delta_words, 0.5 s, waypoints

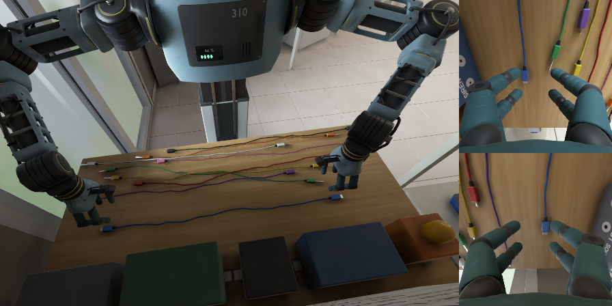R -394 579 224, 0 100 0, 12 0 -99, 41, tips 19 -29 131, 19 29 131, -19 29 131, -19 -29 131. L 299 577 314, 0 100 0, -12 0 99, 41, tips 18 29 131, 19 -28 131, -19 -29 131, -19 29 131. Base. Camera 674, -3 81 59, 100 4 0

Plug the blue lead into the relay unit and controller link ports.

R right 3 near 3 tipaway 0 close 1t500500500i500500500m500500500r500500500 L right 2 down 2 near 3 tipaway 0 open 1t500501500i500499500m500499500r500501500 B500500500
